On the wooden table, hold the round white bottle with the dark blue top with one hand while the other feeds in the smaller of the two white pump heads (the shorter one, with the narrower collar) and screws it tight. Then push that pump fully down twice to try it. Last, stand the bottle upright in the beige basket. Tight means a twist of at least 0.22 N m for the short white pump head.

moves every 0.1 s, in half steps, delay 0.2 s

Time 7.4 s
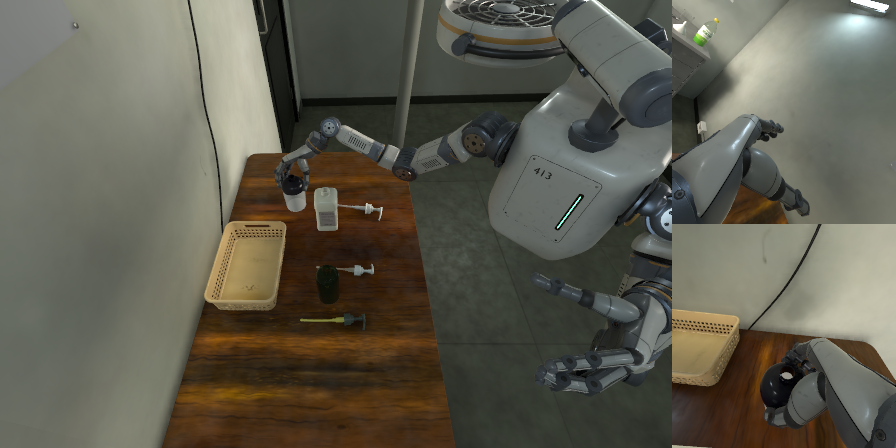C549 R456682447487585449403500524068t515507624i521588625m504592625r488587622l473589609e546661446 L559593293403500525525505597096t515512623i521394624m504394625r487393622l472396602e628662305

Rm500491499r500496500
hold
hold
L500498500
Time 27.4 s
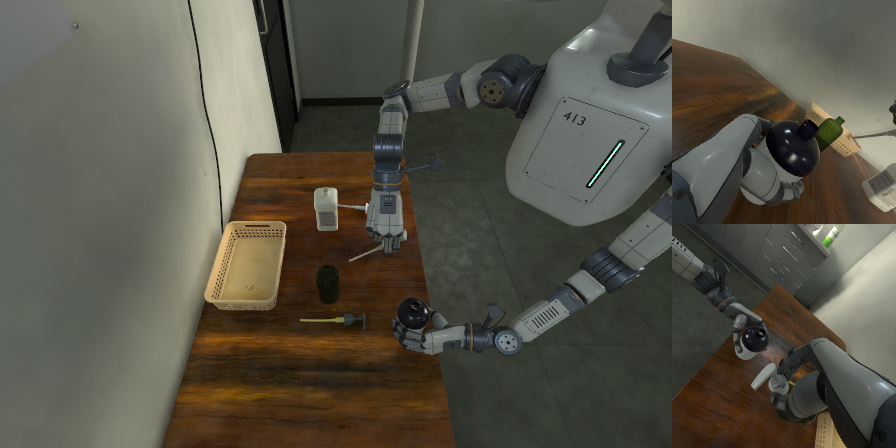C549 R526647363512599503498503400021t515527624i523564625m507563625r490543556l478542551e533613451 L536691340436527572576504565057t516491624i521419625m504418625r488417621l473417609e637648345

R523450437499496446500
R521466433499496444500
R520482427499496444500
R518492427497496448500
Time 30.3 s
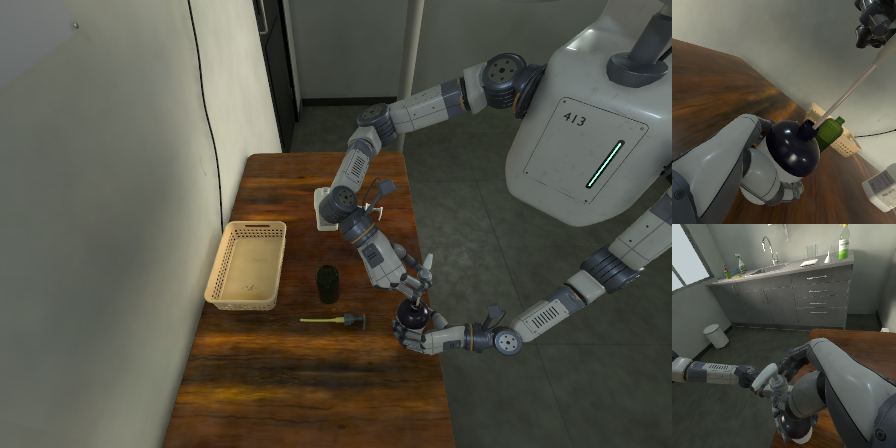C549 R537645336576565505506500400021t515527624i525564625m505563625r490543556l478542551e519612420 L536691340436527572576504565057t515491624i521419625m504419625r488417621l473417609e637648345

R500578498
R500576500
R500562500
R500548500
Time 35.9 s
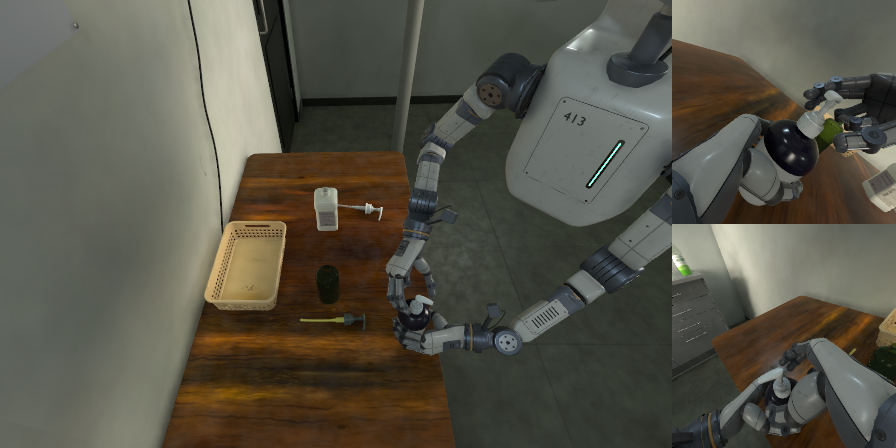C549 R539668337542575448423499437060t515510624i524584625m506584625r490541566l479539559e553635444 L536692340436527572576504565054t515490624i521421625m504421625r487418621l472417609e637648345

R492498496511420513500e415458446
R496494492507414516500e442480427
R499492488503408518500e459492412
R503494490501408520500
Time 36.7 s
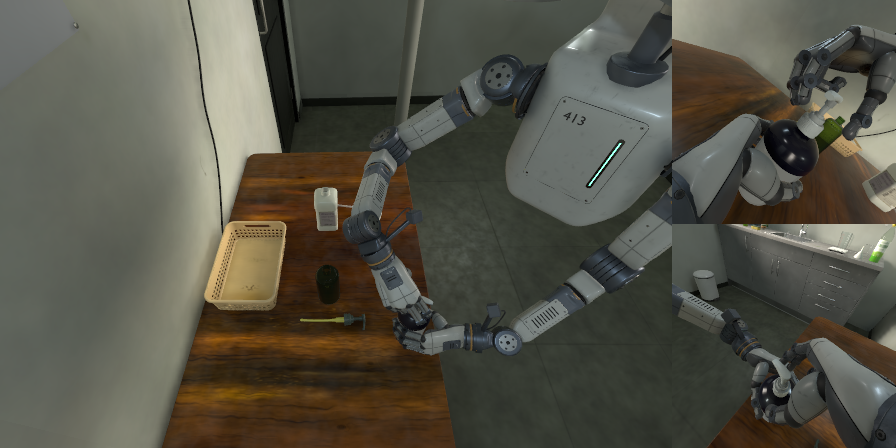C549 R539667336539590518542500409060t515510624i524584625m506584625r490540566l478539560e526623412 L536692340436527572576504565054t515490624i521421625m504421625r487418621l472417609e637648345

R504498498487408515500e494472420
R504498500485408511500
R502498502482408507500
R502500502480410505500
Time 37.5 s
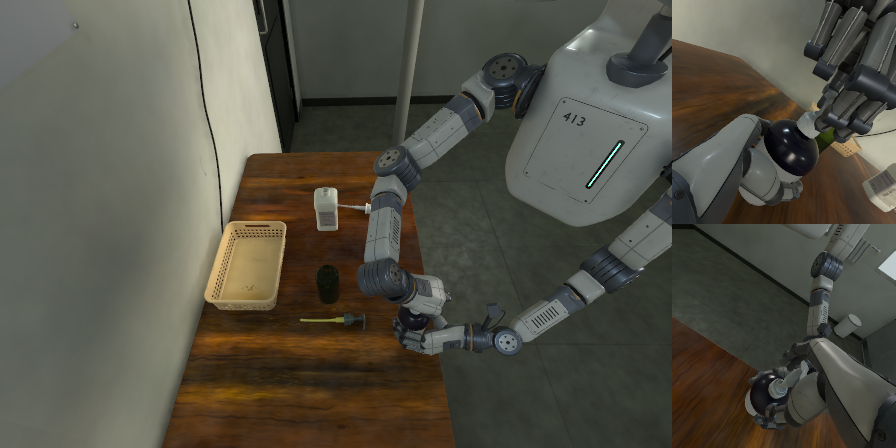C549 R539667336497599513597500524060t515510624i524584625m506584625r490540566l478539560e527613384 L536692340436527572576504565054t515490624i521421625m504421625r487418621l472417609e637648345

R500500502485410487500t500505500i500495500m500495500e498456468
R498498502491410490500t500504500i500495500m500495500e504454462
R498498500498410494500i500499500m500498500
R500500500502418498500t501511499i499495500m500495499r500501498l500500498e514470465
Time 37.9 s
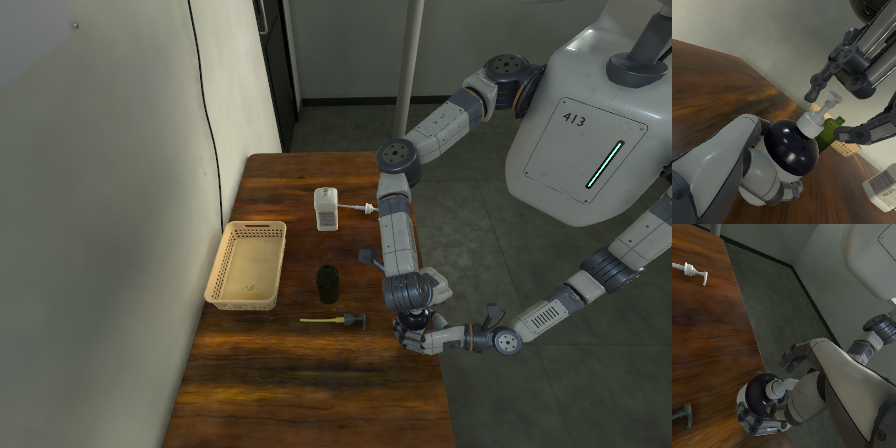C549 R539667336499600499553501585047t515516624i524578625m506577626r490540566l478539560e526603377 L536692340436527572576504565054t515490624i521421625m504421625r487418621l472417609e637648345

R500502500502430500500t500501500i500498500m500498500r500501500l501500500
R498500500500456500500t500499500i500499500m501500500r500500501 Lt500472496i500513499m500507498r501506500
Rm500502500l500500501
hold
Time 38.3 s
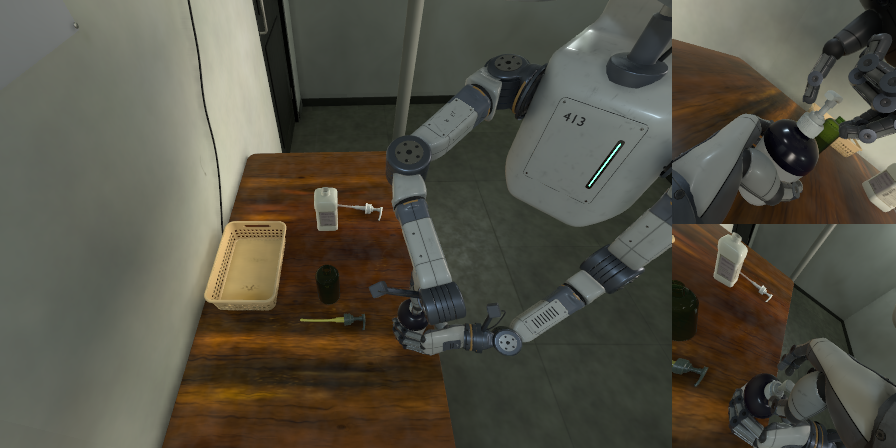C549 R539667336500600500514500599042t515519624i524576625m506575625r490541566l479539559e529599372 L536692340436527572576504565054t515490624i521421625m504421625r487419621l472417609e637648345

hold
R504518496t500503500i500497500m500497500
R508534494t500507499r500500499l500500499e515510485
R506526494t500504500i500495500m500496500l501500500e513508487
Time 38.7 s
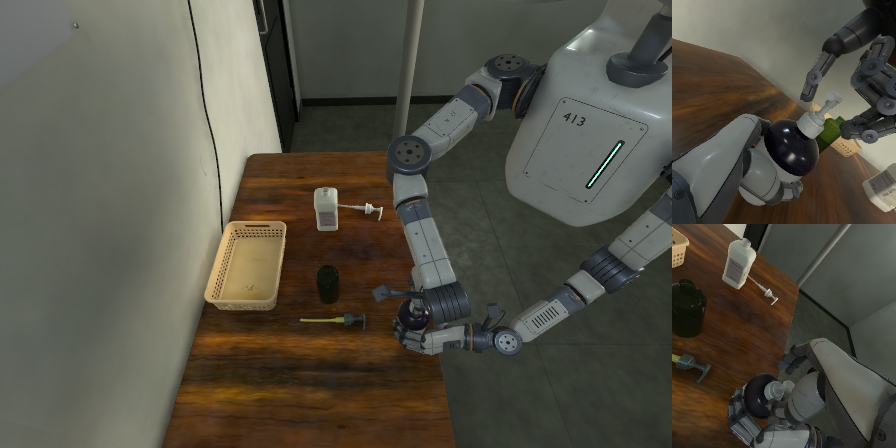C549 R539668336500600500514500599042t515518624i524575625m506576625r490540566l478539560e529599371 L536692340436527572576504565054t515490624i521420625m504421625r488419622l472417609e637648345

Rt500504500i500495500m500495500
R498504500i500495500r500500501
Rt500503500i500495500m500495500
Rt500503500i500495500m500495500
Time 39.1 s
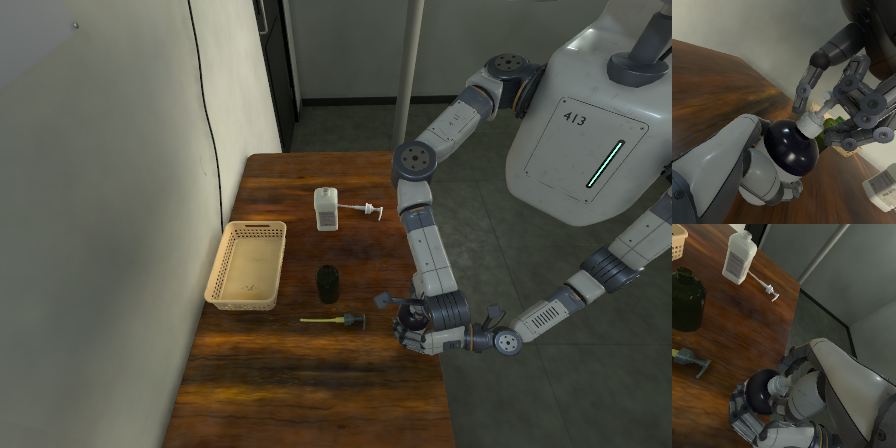C549 R540671335500600500514500599031t515524624i524569626m506570625r490540564l479539560e531600370 L536692340436527572576504565054t515490624i521420625m504421625r488418622l472417609e637648345

Rt500503500i500494500m500495500
Rt500499500i500494500m500495500
Ri500499500m500495500
Rt501515496i499493497m500494497r499500500l500500499
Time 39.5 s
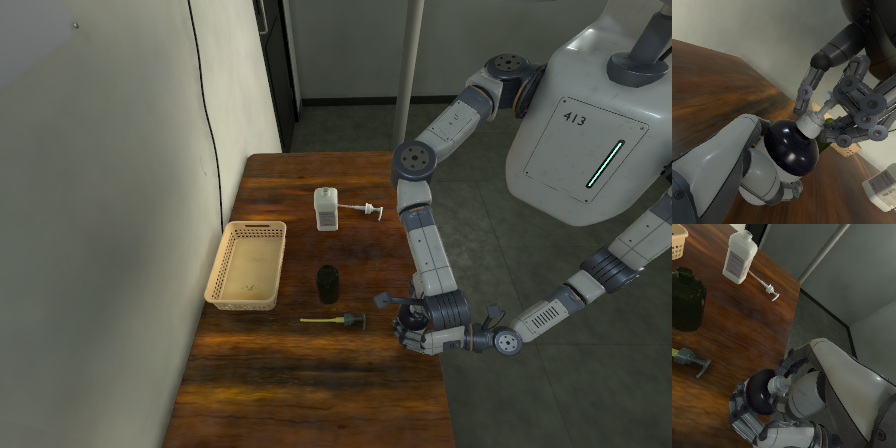C549 R540671335500600500513500599024t515524624i524563626m506564626r490540565l479539560e531600370 L536692340436527572576504565054t515490624i521420625m504421625r488418622l472417609e637648345

Rt503531489i498486494m500489494r500500498l500500498
Rt505542481i497481492m499483491r500500497l500500497
R500502500500506500500t504540482m499484492
R500502500500544500500i496481492m499483492r500500497l501501497
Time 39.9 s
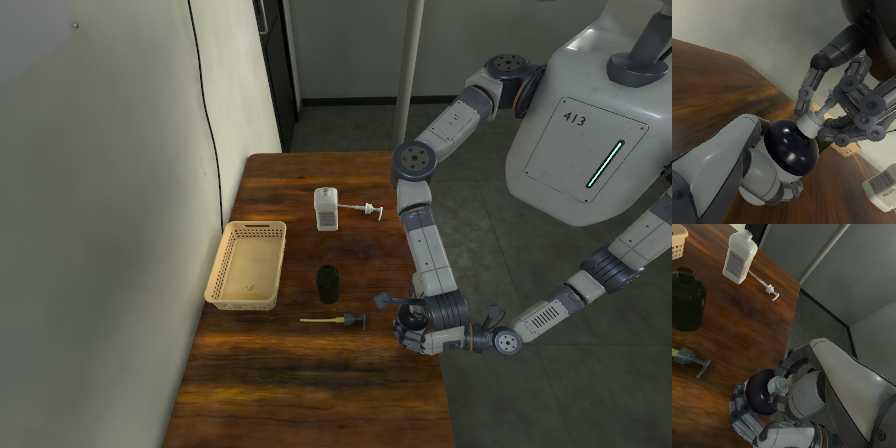C549 R540671335500600499514501599020t516527624i524562625m506562624r490541563l479539558e531600370 L536692340436527572576504565054t515490624i521420625m504421625r488419622l472417609e637648345

R500502500500584500500t504536485i496482494m500484493
R500502500500602500500t503529489i497485495m500487495r500500497l501501498
R500504500498606500500t504533486i497483493m500485493r500501497l500500498e467510552
R502504500498606500500t505537484i497480492m499483492l500500498
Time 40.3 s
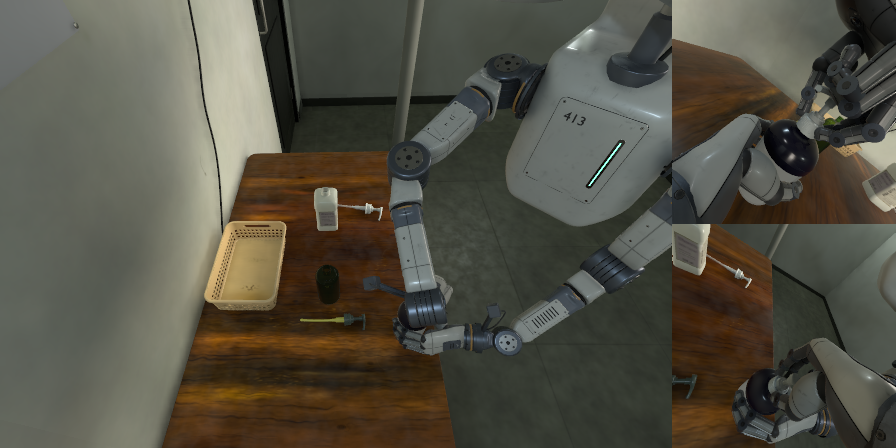C549 R540671335500600500560500580020t515528624i524562625m506563625r490541559l479540555e528603375 L536692340436527572576504565054t515490624i521420625m504421625r488418622l472417609e637648345

R502504500498606500500t505538482m499482491l500500498
R500504500498608500500r499501498l500501498e461510592
R500506502498608500500
R502506502498606500500r500501499l500501499
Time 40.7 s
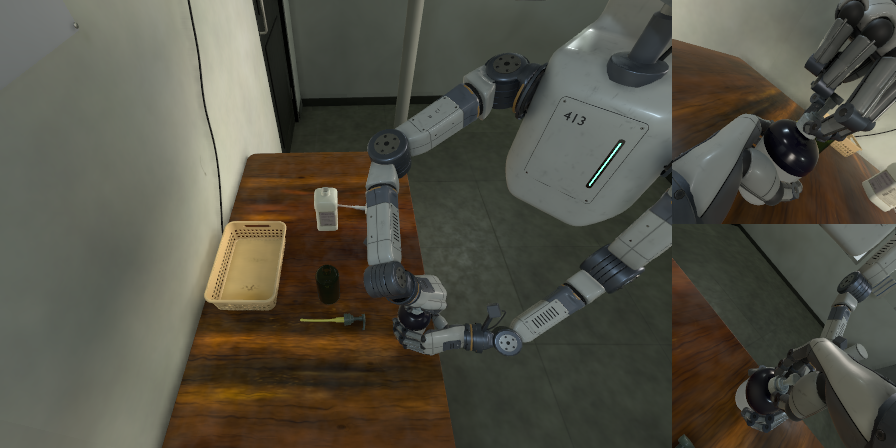C549 R540671335500600500599500513019t515528624i525562625m506563625r490542557l479540552e520605391 L536692340436527572576504565054t515490624i521420625m504421625r488418622l472417609e637648345

R502506502500606500500e483496595 Lt502472496r500506499l501501500
R502506502500598500500
R500506502500588502500
R500508502500580502500
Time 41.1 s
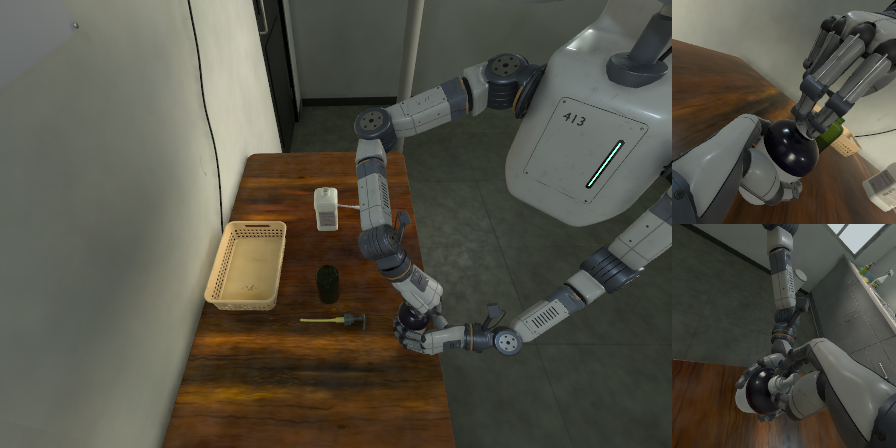C549 R540671335500600500580500440019t514528624i525562625m506563625r490542556l478541551e516604410 L536692340436527572576504565054t514490624i521420625m504420625r488418621l473417609e637648345

R502508502500576500500
R502506502500572500500e510520540
R504506502500574502500e524552539
R504506502500580502500t507538482i496480492r499501500e538574534
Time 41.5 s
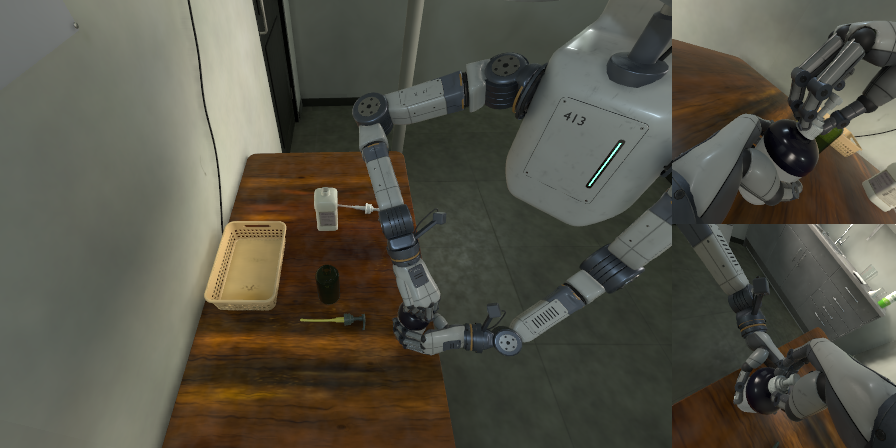C549 R540671335500600500535500406019t514528624i525562625m506563625r490542556l478541551e516604420 L536692340436527572576504565054t515490624i521420625m504421625r488418621l473417609e637648345

R502506502498584502500e543576518
R500506500498594502500
R500504500500602502500
R500504500500606500500
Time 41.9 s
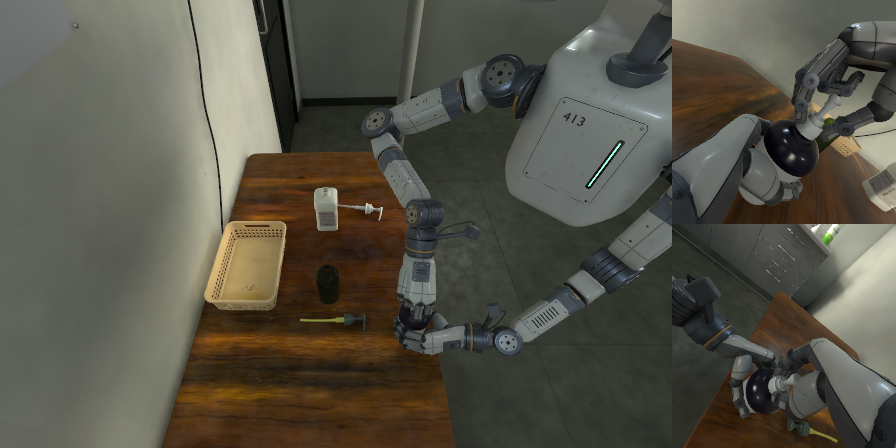C549 R540671335500600500473500404019t514528624i525561625m506563625r490543556l478541551e524619424 L536692340436527572576504565054t515490624i521421625m504421625r488418621l473417609e637649345

R502502500498602502500 Lt503472496l500502500
R502502500498568502500
R502502500500528502500
R502502500502506500500
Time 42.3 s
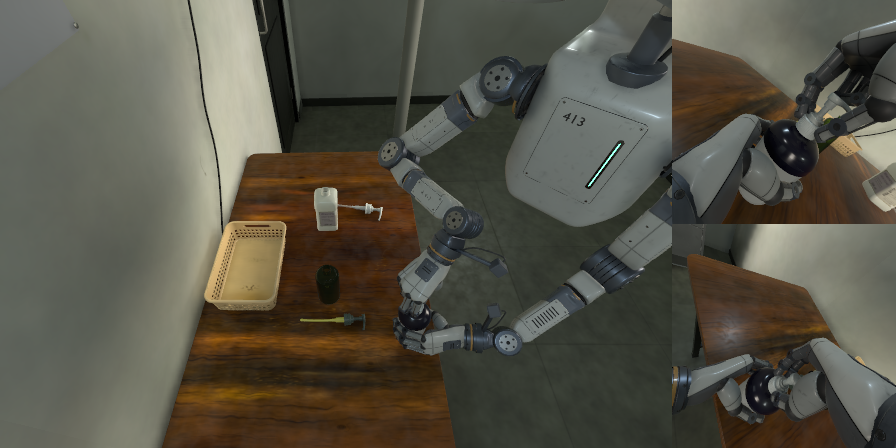C549 R540672335500600499419499441019t515528623i525562625m506563625r490543556l478541551e534632414 L536692340436527572576504565054t515490624i521421625m504421625r488418621l473417609e637649345

R502502500
hold
Rt505531488i496483493m499485493
Rt502513497i498493498m500494498
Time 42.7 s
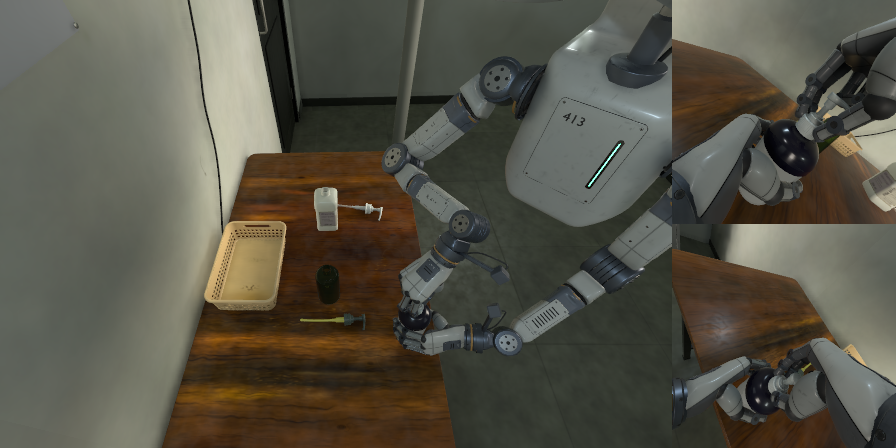C549 R540672335500600500417500444019t515528623i525562625m506563625r490543556l478541551e535632413 L536692340436527572576504565054t515490624i521421625m504421625r488418621l473417609e637649345

Rt500499500i500501500m500501500
Rt500497500i501503500m501503500
Rt500496500i501504500m500505500
Rt500489500i500513500m500513500r500500503l501498502
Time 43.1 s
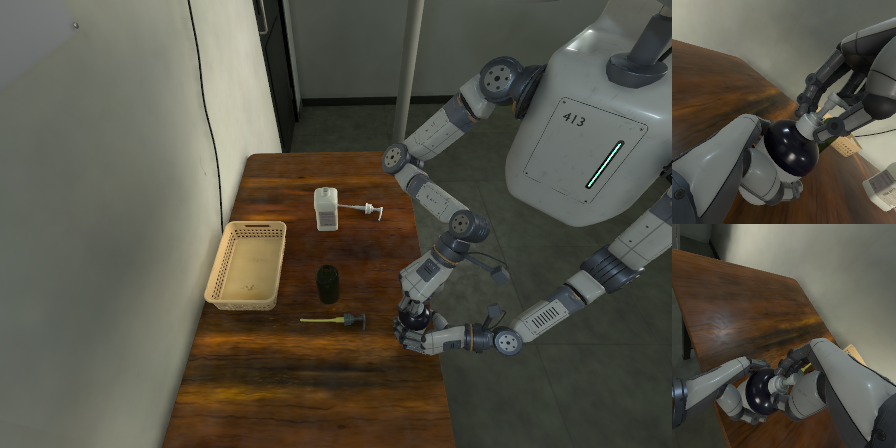C549 R540672335500600500417500444024t515526624i525564625m506565625r490543556l478541551e535632413 L536692340436527572576504565054t515490624i521421625m504421625r488418621l473417609e637649345

Rt500491501i499514500m500514500r500497506l501498505
Rt500495500i498508500m500506500r500499504l501498505
Ri499501500r500498506
Rr500499506l500500502
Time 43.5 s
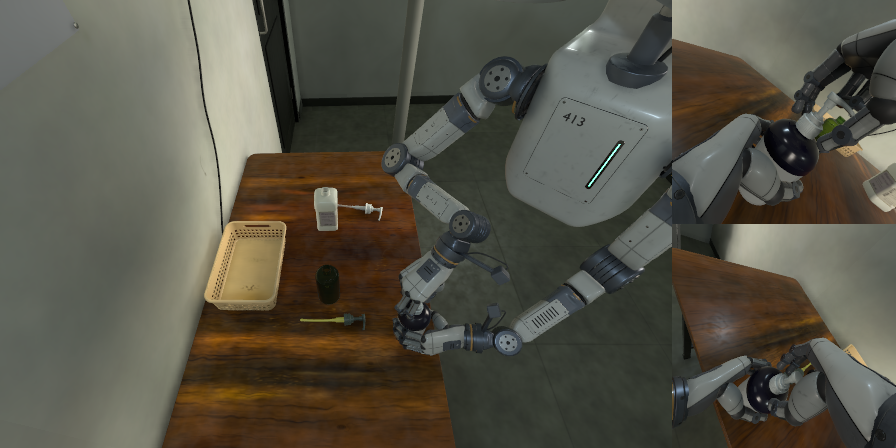C549 R540672335500600500417500444047t515517624i524578625m506579625r490541560l479539555e535632413 L536692340436527572576504565054t516490624i521421625m504421625r488419621l473417609e637649345

R500502500500498500500t500495500i500504500m500504500r500499507l500500502
R500492500500484500500t500492500i500508500m500507500
R500482500500466500500r501500505l501500502
R500480500500440500500e460456538
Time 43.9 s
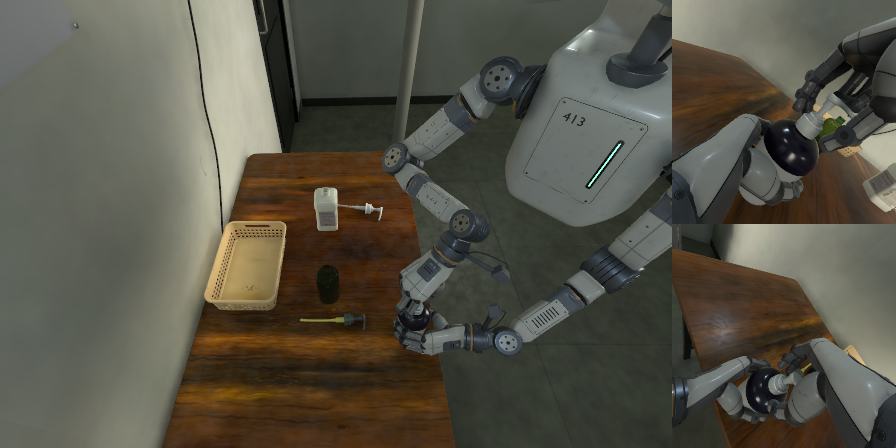C549 R540670335500600500422500437056t515512624i524583626m506582625r490540567l478539558e534632414 L536692340436527572576504565054t516490624i521421625m504421625r488419621l473417609e637649345

R500486500502416498500r500500499e452438549
R500494500502404498500e454432548
R500498500502402498500
R500500500500406498500r500500499
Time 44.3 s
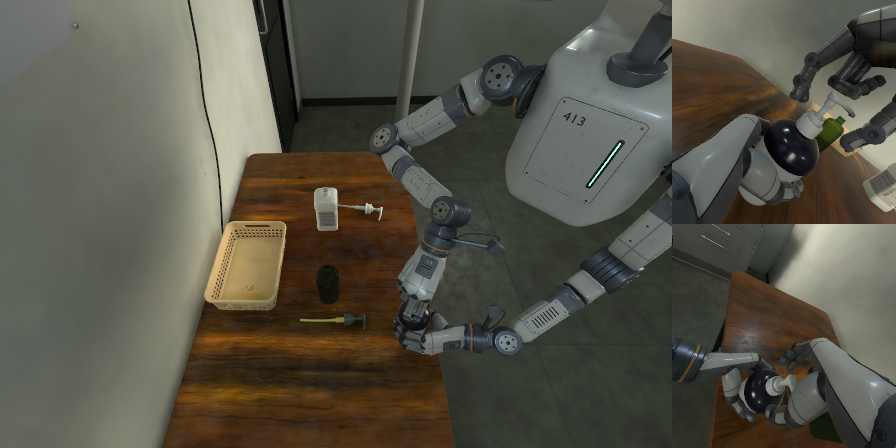C549 R540668335500600501465501406060t515509624i524585626m506584625r490540567l479539559e525620422 L536692340436527572576504565054t516490624i521421625m504421625r488419621l473417609e637648345

R498500500500414498500e470448500
R498500500500420498500
R498498500500422498500 Lt500472496r501506499l499502500
R500498498500422498500
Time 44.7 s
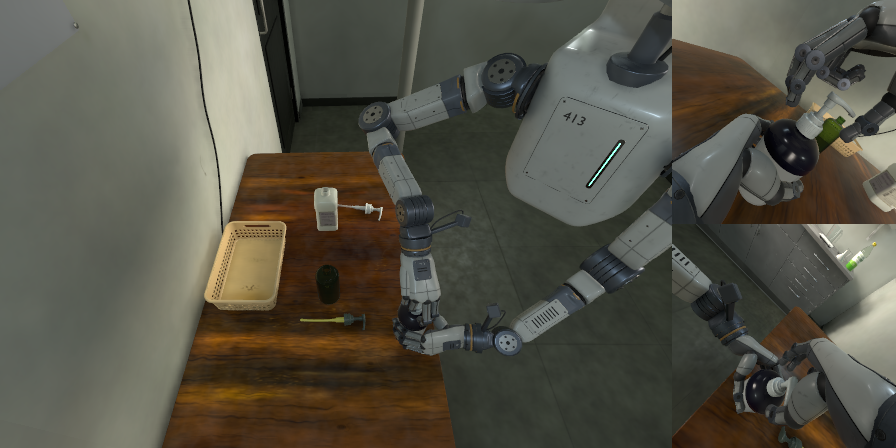C549 R540668335499600501529501404060t515509624i524585626m506584625r490540567l479539559e519610423 L536692340436527572576504565054t516490624i521421625m504421625r488419621l473417609e637648345

R500498498500414498500
R500498500500406498500t500505500i500497500m500497500 Ll500503500
R500498500500404498500t500506500i500495500m500495500
R500498498500402498500t500506500i500495500
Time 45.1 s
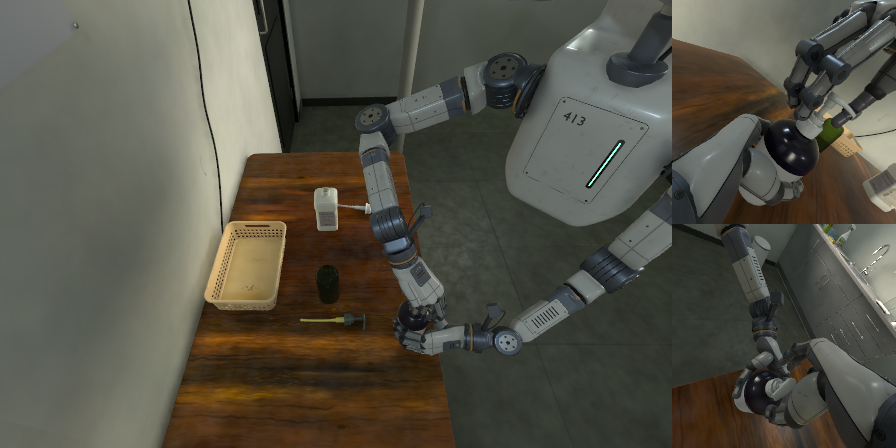C549 R540668335499600500580501439058t515510624i524584626m506583625r490540567l479539559e517609412 L536692340436527572576504565054t516490624i521421625m504421625r488419621l472418609e637648345

R498498498500400498500t500504500i500495500m500495500
R498500500500402500500t500506500i499497500m500497500r500500499 Ll501504501
R498500500500412500500t500501500i500497500
R498500500502426500500t501507499i500495499m500496499e521484433
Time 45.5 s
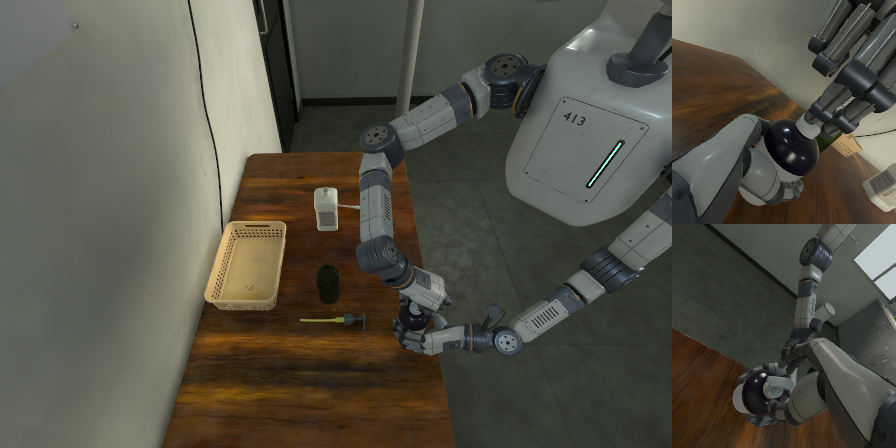C549 R540668335500600499600500509045t515517624i524578626m506577625r490540567l479539559e521608394 L536692340436527572576504565054t516490624i521421625m504421625r488419621l472418609e637648345

R498500500502452502500t500499500i500499500m501500500 Lt499472496l500502500
R498500500500482502500
R500500500
hold
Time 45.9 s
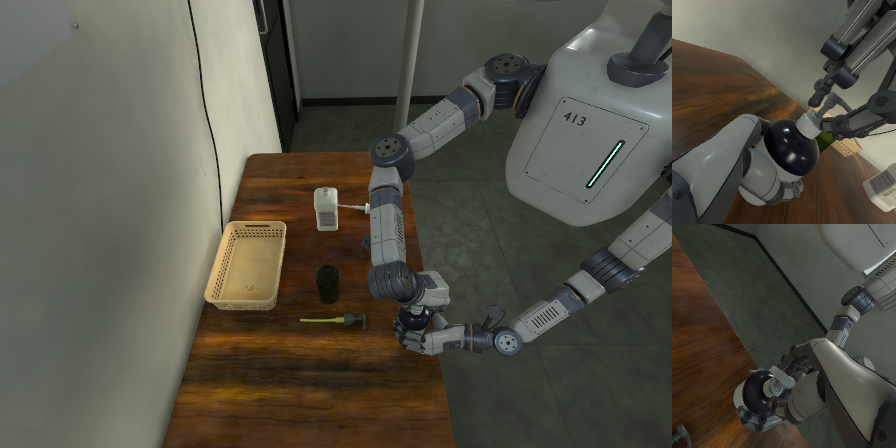C549 R540667335500600500590500544043t515518624i524576625m507576625r490540566l479539559e523606384 L536692340436527572576504565054t516490624i521421625m504421625r488419621l473418609e637648345

R500502500t500502500i500497500m500497500
R500514500t500505500m499498500
R498528500t500502500
R498524500t500503500i500495500m500496500
R500510500t500503500i500495500
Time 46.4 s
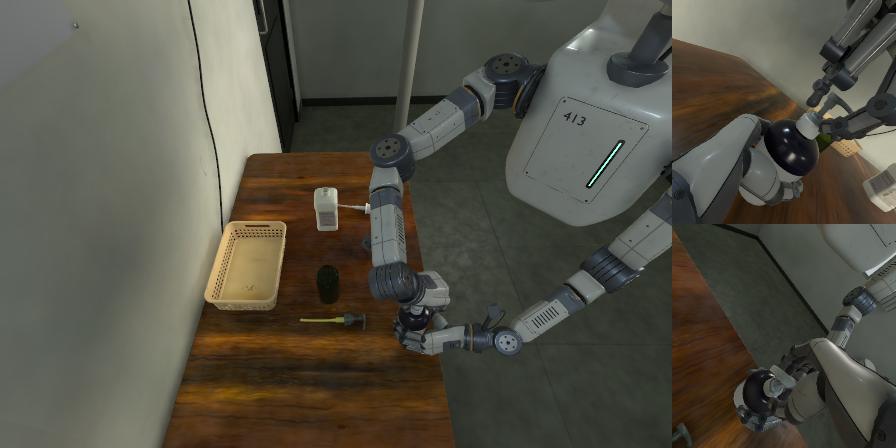C549 R540670335500600500590500544038t515521624i524573625m506575625r490540566l479539559e524607384 L536692340436527572576504565054t516490624i521421625m504421625r488419621l473418609e637648345

Ri500495500m500496500
Rt500503500i500494500m500496500
Rt500503500i500495500m500496500
Rt500503500i500494500m500496500
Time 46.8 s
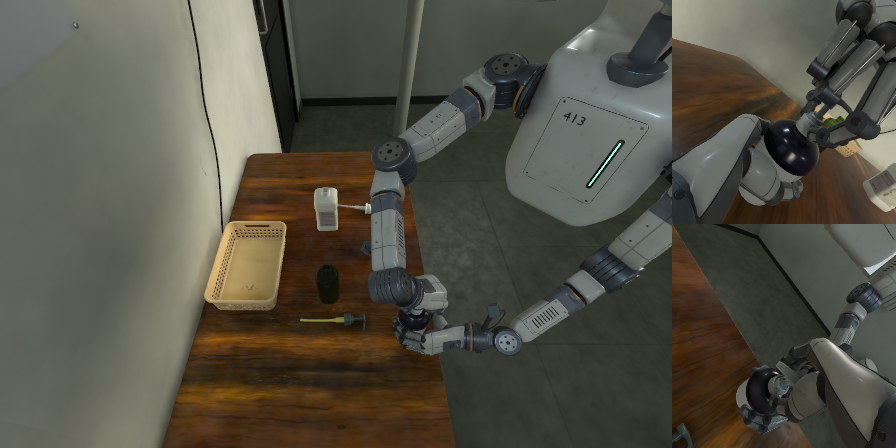C549 R540672335500600500590500544030t515523624i524567626m506570625r490540566l479539559e525608384 L536692340436527572576504565054t516490624i521421625m504421625r488419621l473418609e637648345

Rt500504500i500499499m500496500
Rt500499500i500500499m500496500
Rm500495500
Rt501513497i499492498m500495498
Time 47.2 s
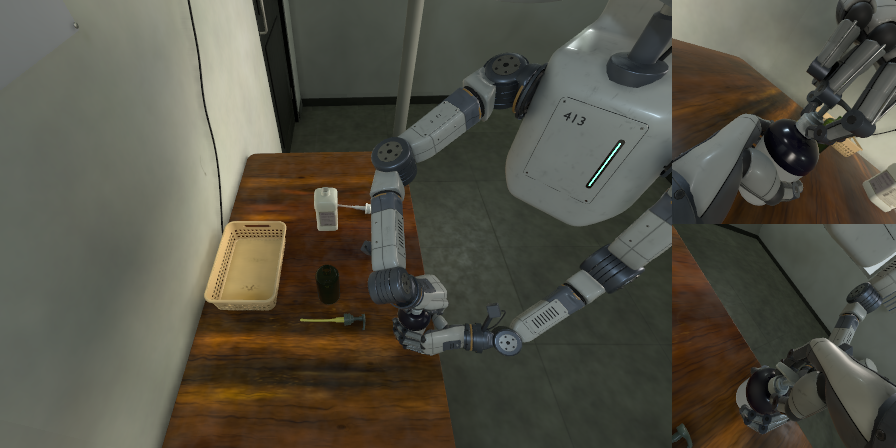C549 R540672335500600500590500544025t515524624i524565625m506565625r490540566l479539559e525608384 L536692340436527572576504565054t516490624i521421625m504421625r488419621l473418609e637648345

Rt502527492i498486496m499490495r500500497l500500498
R498502500500502500500m499490495
R500502500500534500500t503529490i498486495m499487494r500500497l501500497
R502502500500574500500i497485495m500487494r500500497
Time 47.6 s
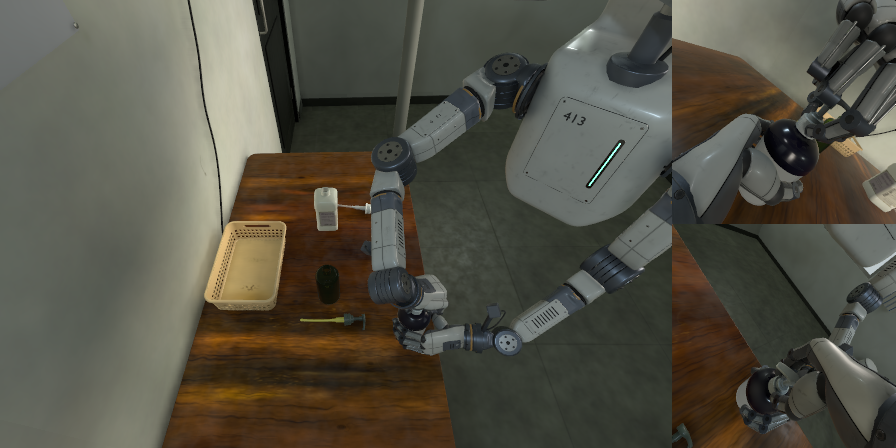C549 R540672335500600500591500541021t515527624i524562625m505564625r490540563l479539557e525608384 L536692340436527572576504565054t516490624i521421625m504421625r488419621l473418609e637648345

R500502502498596500500t504530488i497484494m500486493r500500497l501501497e470510586
R500502500498600500500t504534485i497483493m500484492r500500497
R502504500500600500500t505537483i496481493m500482492r500500497l500500498
R502504500500600500500t505538482i496481492m500482491r500501497l500500498
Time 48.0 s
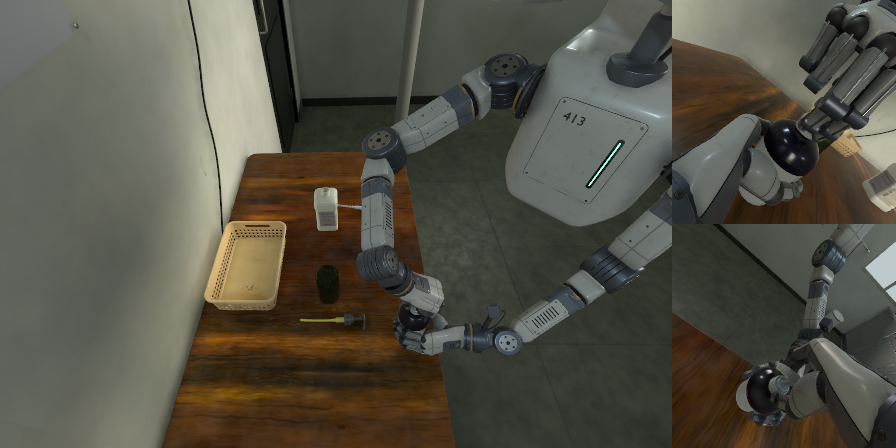C549 R540672335500600500598500481019t515528624i525562625m506564625r491540560l480540554e519610400 L536692340436527572576504565054t515490624i521421625m504421625r488419621l473418609e637648345

R500504502498596500500
R500504502498592500500i497480492l500501499
R502504500500588500500t506537483m498481491r499501499l500501499e515520559
R504504498500588502500e535550550
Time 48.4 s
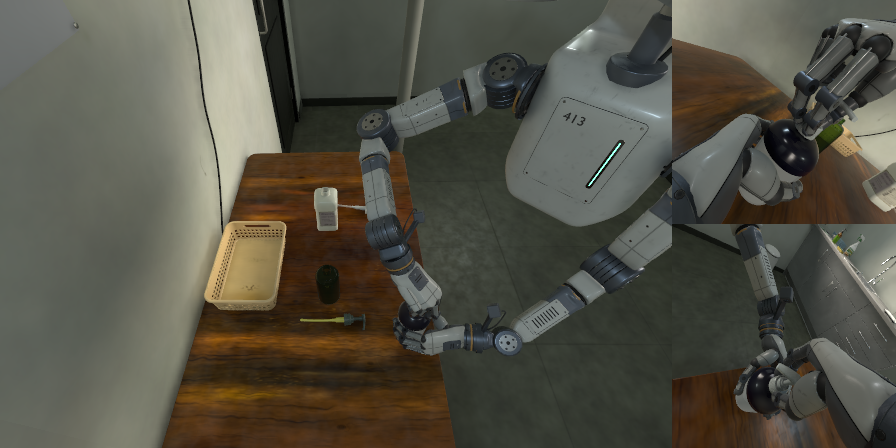C549 R540672335500600500555500417019t512529624i525561625m507565625r491541558l479540552e518610418 L536692340436527572576504565054t515490624i521421625m504421625r488419621l473418609e637648345

R502504498500586502500e546564540
R498504500500574502500t509537482m499480490r500501499l500501499
R498502500500562502500
R498502498500556502500
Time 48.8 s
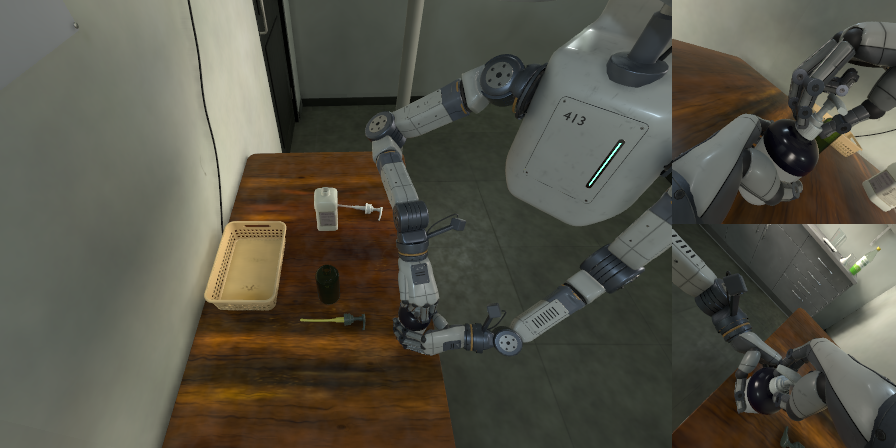C549 R540672335500600500506500400019t512529624i525561625m507565625r490541557l479541551e526621426 L536692340436527572576504565054t515490624i521421625m504421625r488418621l473418609e637648345

R500502498500556500500t511537483r500502499 Ll501503500
R498500500498558500500
R498500500498552500500t515537482
R498500500500530502500
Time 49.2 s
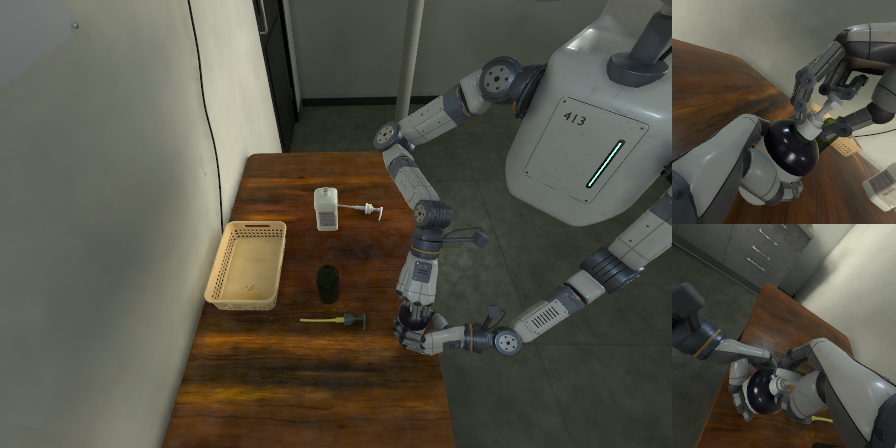C549 R540672335500600499465500406018t509529623i526560624m509565625r490543556l478542551e532628425 L536692340437527572576504565054t515490624i521421625m504421625r488419621l473418609e637648345

Rt517537482m496478489
R500500500
Rt519538482
R500500500500506500500
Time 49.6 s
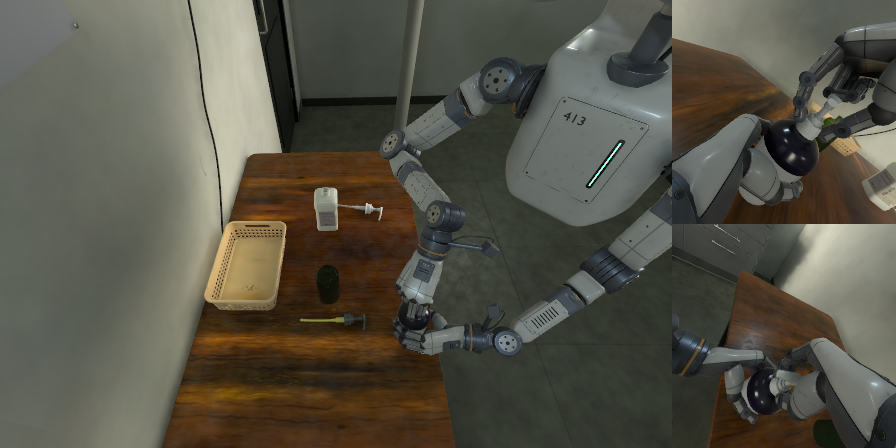C549 R540672335500600499453499412018t508529623i526560624m508565625r490543556l478542551e534630424 L536692340437527573576504565054t515490624i521421625m504421625r488419621l473418609e636648345

R500500500500518500500
R500500500500528500500t520538481i495482492
R500500500500534500500
R498500500500530500500
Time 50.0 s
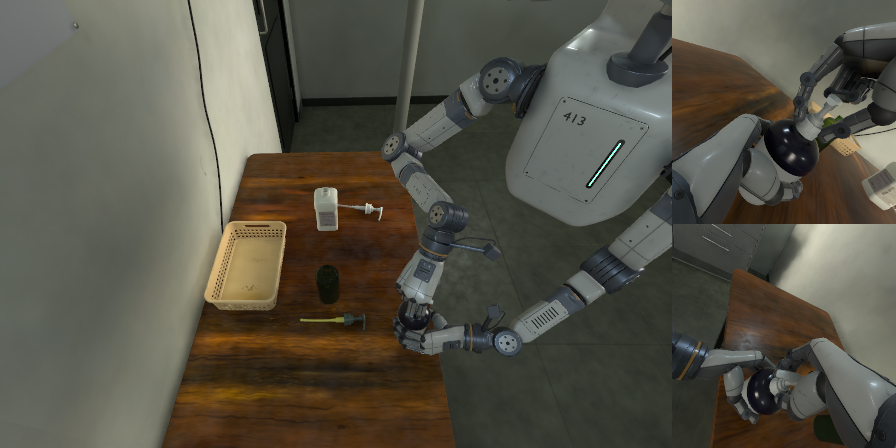C549 R540672335500600499444499417018t509529623i526560624m508565625r490543556l478542551e536633422 L536692340437527573576504564054t515490624i521421625m504421625r488419621l473418609e636648345

R498500500500518500500
hold
hold
Rt515526491i496487495m498485494
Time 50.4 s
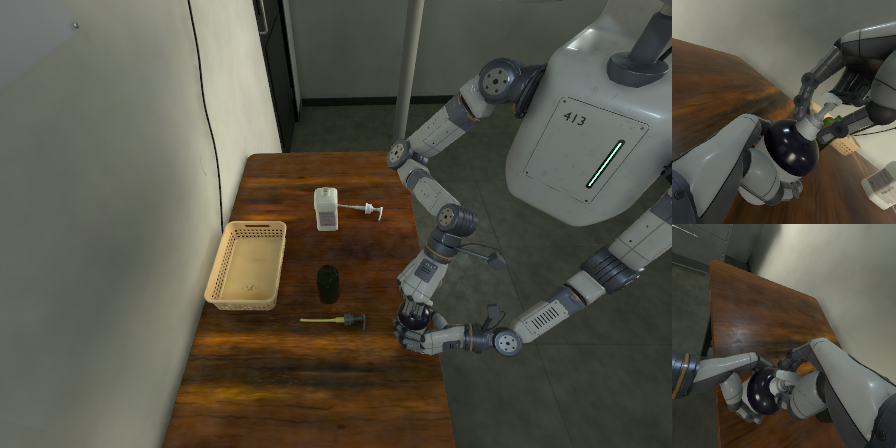C549 R540672335500600499434500425018t509529623i526560624m508565625r490543556l478542551e539635420 L536692340437527573577504564054t515490624i521421625m504421625r488419621l473418609e636648345

Rt504506499i499497499m499496499
Rt500499500i500502500m500501500
R500500500t501497500i500504500m500503500 Lt502472496
Rt502494500i500508500m500506499r500499501l500500501
Rt505488500i501514500m499512499r500498504l500499504
Rt505492501i499513501m499508500l501497504
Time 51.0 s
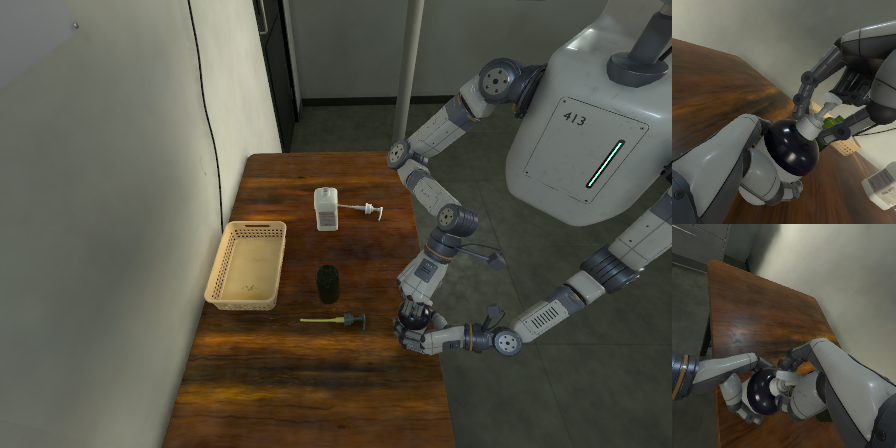C549 R540672335500600500433500426027t508525623i526565625m508569625r490543556l478542551e539635420 L536692340437527573576504565054t516490624i521421625m504421625r488419621l473418609e636648345

Rt504496501i498506501m499502501r500498506l501498505
R500494500t503500501r500500504l500500503
R500474500500496500500t502501500m499498500r500500504l500500503
R500450498500490500500t501501500
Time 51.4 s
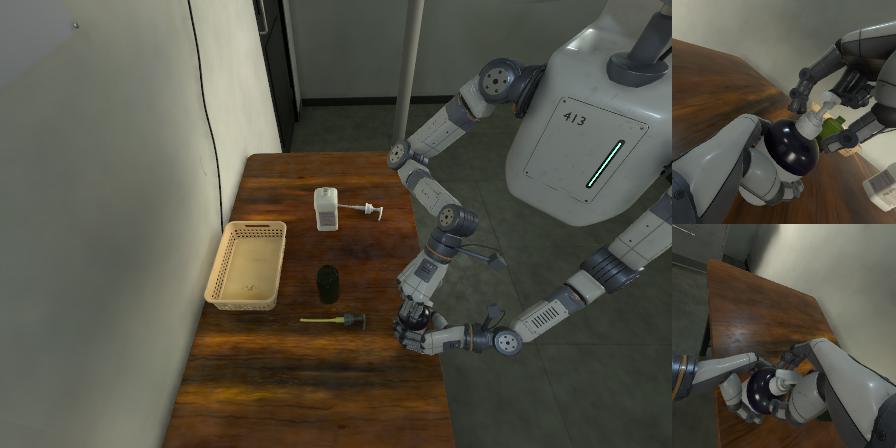C549 R540672335500600500433500426044t514517624i524576626m507576626r490541562l479539557e539635420 L536692340437527572576504565054t516490624i521421625m504421625r488419621l473418609e637648345

R497434490502480500500r500500502l500500502
R493434480502470500500
R486462469502462500500r500499501
R486486467500462500500r500499501l501500501 Lt499472496l500503501
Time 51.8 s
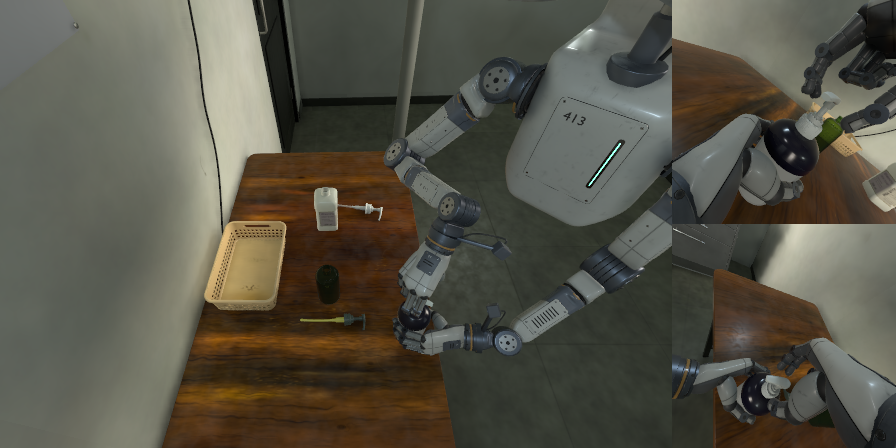C549 R539661334500600500442500419042t515518624i524575626m506575625r490541565l478539559e534631416 L536692340436527572576504565054t516490624i521421625m504421625r488419621l473418609e636648345

R491498478500478500500
hold
Ll500502500
hold
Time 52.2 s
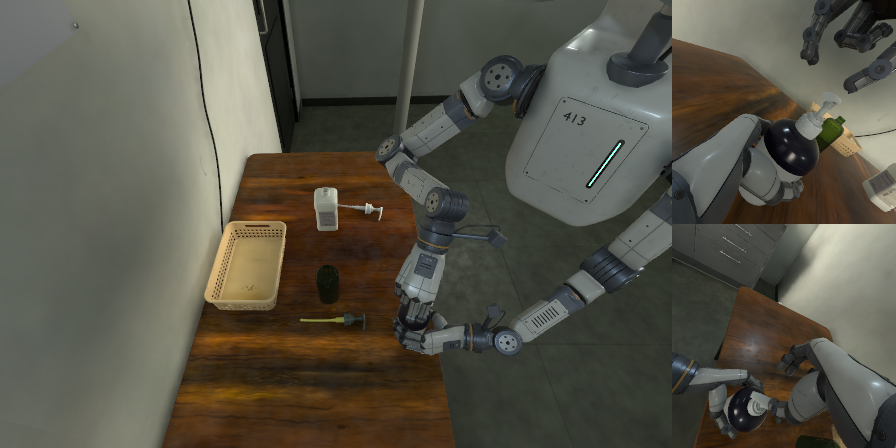C549 R537657328499600500460500408042t515518624i524575626m506575625r490540566l479539560e531628414 L536692340436527572576504565054t516490624i521421625m504421625r488419621l473418609e637648345

R500502500
R502506502
R502512502
R502520500
R500526500
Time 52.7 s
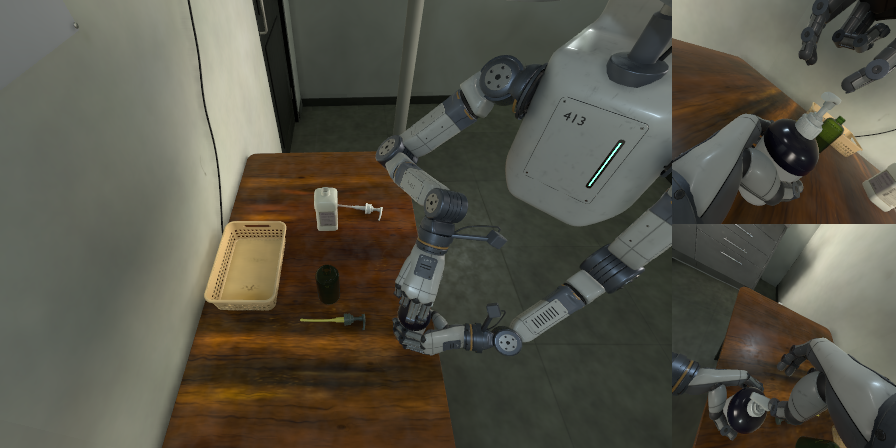C549 R537658329499600500460500409042t515518624i524575626m506575625r490540566l479539560e531629415 L536692340436527572576504565054t516490624i521421625m504421625r488419621l473418609e637648345

R500530500
R500532500t501501500
R500524500t501502500
Rt501503500
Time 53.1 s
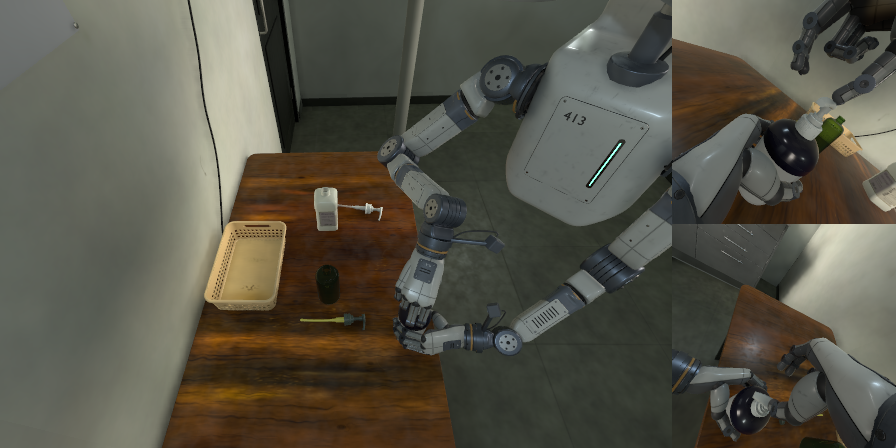C549 R538662328500600500460500409044t514516624i524575626m506575625r490540566l479539560e532630416 L536692340436527572576504565054t515489624i521421625m504421625r488418621l473418609e636648345

Rt501504500
Rt501505501
R498510502
R498498502t502506500
R498486502498500500500
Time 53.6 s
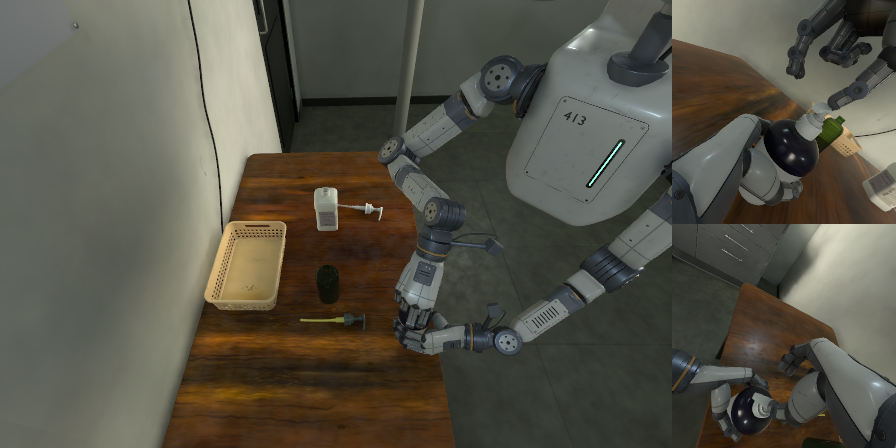C549 R538663328500600500460500409044t514516625i524575626m506575625r490540566l479539560e532630415 L536692340436527572576504565054t515490624i521421625m504421625r488418621l473418609e636648345

R498478500t502505500
R498480500
R500488500t501502500
R500498500t499498500
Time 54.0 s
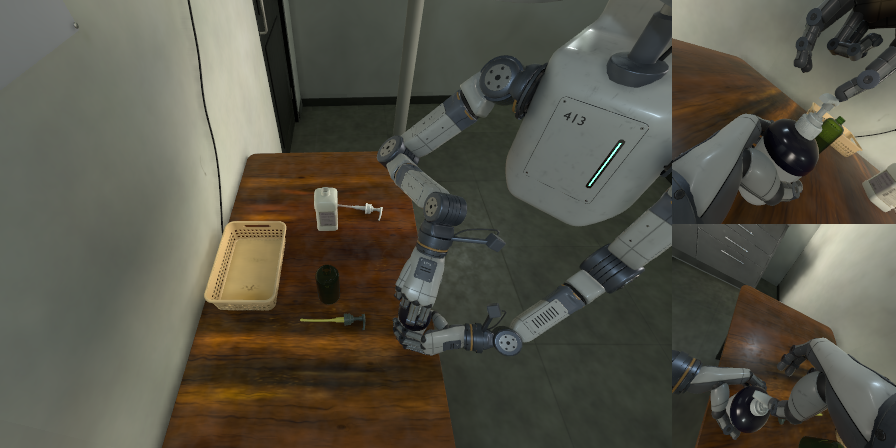C549 R538659329500600500460500409040t516520625i524575626m506575625r490540566l479539560e531629415 L536692340436527572576504565054t515490624i521421625m504421625r488419621l473418609e637648345

R498514500t499497500
R500528500
R500532500
R500534500
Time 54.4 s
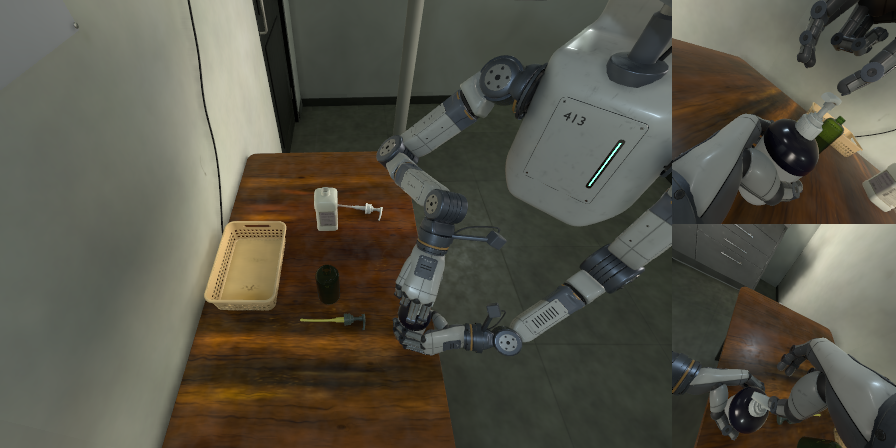C549 R538660329500600499460499409041t515519625i524575626m506575625r490540566l479539560e532629416 L536692340436527572576504565054t515490624i521421625m504421625r488418621l473418609e637648345

R498526500
R500518502
hold
Rt499502500 Lt502472496m500507498r499505500
